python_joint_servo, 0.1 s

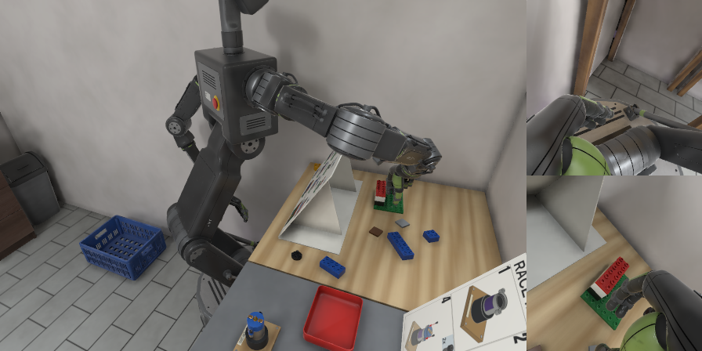R joints 55 95 -82 103 122 -44 -67, 340 -424 883, -3 -3 -100, 57 82 -4, 39, tips 15 20 124, 23 75 126, 7 74 125, -10 40 65, -21 39 59. L joints -37 25 -28 68 130 -33 -81, -9 111 556, -35 -70 -63, -94 27 21, 96, tips 15 12 123, 21 -106 124, 4 -106 125, -12 -107 122, -28 -104 102. Torso joints 450. Base. Camera -365 -948 1464, 37 76 -53, 89 -46 -4
right.servo_j([0.963, 1.649, -1.426, 1.802, 2.137, -0.766, -1.171])
right.gripper.move(0.039)
right.move_thumb(0.015, 0.020, 0.124)
right.move_index(0.023, 0.075, 0.126)
right.move_middle(0.007, 0.074, 0.125)
right.move_ring(-0.010, 0.040, 0.065)
right.move_little(-0.021, 0.039, 0.059)
left.servo_j([-0.650, 0.435, -0.489, 1.185, 2.272, -0.572, -1.415])
left.gripper.move(0.096)
left.move_thumb(0.015, 0.012, 0.123)
left.move_index(0.021, -0.106, 0.124)
left.move_middle(0.004, -0.106, 0.125)
left.move_ring(-0.012, -0.107, 0.122)
left.move_little(-0.028, -0.104, 0.102)
torso.move(0.450)
base.move(0.000, 0.000, 0.000)

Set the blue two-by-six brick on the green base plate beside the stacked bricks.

right.servo_j([1.004, 1.758, -1.534, 1.890, 2.036, -0.567, -0.885])
right.gripper.move(0.044)
right.move_thumb(0.015, 0.018, 0.124)
right.move_middle(0.007, 0.076, 0.125)
right.move_ring(-0.010, 0.040, 0.066)
right.move_little(-0.021, 0.038, 0.059)
left.servo_j([-0.648, 0.433, -0.488, 1.182, 2.272, -0.574, -1.416])
left.move_ring(-0.013, -0.107, 0.122)
